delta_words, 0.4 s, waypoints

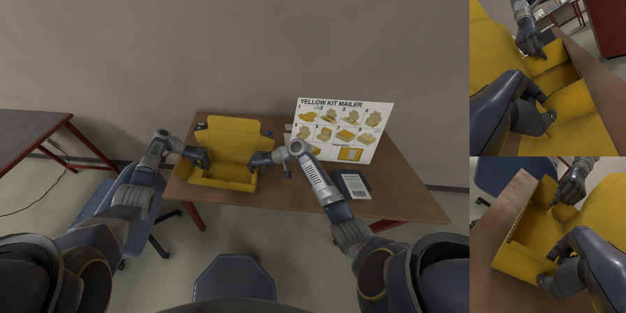R 91 612 391, -16 99 2, -96 -16 24, 7, tips 15 29 123, 17 53 123, 6 49 73, -10 42 59, -22 41 53. L -136 623 420, 36 91 -19, -93 38 2, 0, tips 16 -41 122, 17 -53 124, 7 -45 63, -10 -43 56, -22 -42 51. Base. Head 0 52. Camera 665, 0 78 62, 100 0 0

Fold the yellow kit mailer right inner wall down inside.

R right 4 near 1 tipnear 1 cw 1 tipright 1 close 7t504528489i503485492m500498496r500500499l500500499 L right 3 down 8 near 3 tipnear 1t504471484i507530481m500500500r500500500l501500500 B500500500
